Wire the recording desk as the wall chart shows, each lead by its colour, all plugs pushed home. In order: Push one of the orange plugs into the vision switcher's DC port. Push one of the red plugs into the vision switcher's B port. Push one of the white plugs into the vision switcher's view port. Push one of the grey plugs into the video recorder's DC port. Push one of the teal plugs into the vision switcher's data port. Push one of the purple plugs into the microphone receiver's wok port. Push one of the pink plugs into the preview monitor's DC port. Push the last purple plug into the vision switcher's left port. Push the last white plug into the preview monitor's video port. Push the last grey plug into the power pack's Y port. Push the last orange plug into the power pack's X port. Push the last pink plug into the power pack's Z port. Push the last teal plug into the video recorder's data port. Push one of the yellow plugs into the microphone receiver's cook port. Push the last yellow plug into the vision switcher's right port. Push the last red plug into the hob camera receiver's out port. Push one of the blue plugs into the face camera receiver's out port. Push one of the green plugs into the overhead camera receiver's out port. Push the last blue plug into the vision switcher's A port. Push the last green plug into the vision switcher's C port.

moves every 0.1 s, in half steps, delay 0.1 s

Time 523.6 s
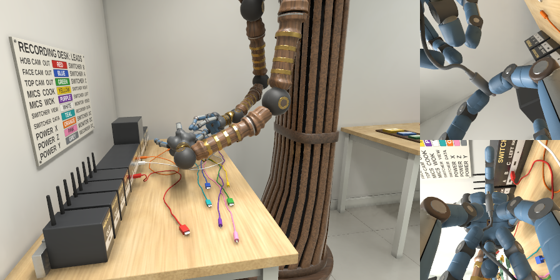C514 R480566543423515439553569451031t500475679i525500679m500525679r475499679e584512667 L464569535485493599513599509007t500512662i616500677m500485663r384500677e564527493

hold
hold
hold
hold
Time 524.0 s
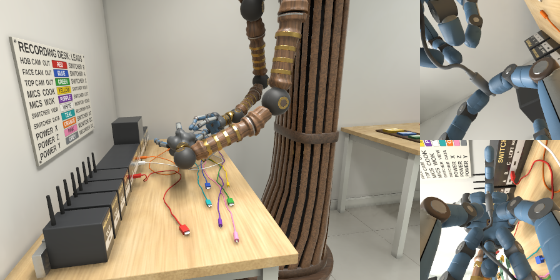C514 R480566543423515438553569451031t500475679i525500679m500525679r475500678e584512667 L464569535485493599513599509007t500512662i616500677m500485663r384500677e564527493

hold
Rr500502501
hold
hold
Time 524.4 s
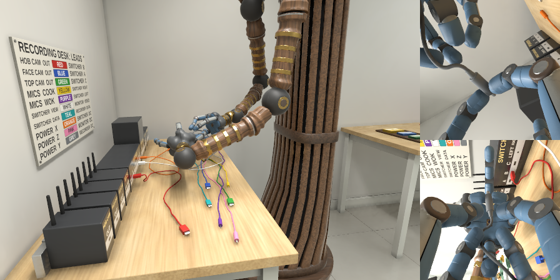C514 R480566543423515438553569451031t500475679i525500679m500525679r474500679e584512667 L464569535485493599513599509007t500512662i616500677m500485663r384500677e564527493

hold
hold
hold
Rr501501499
hold
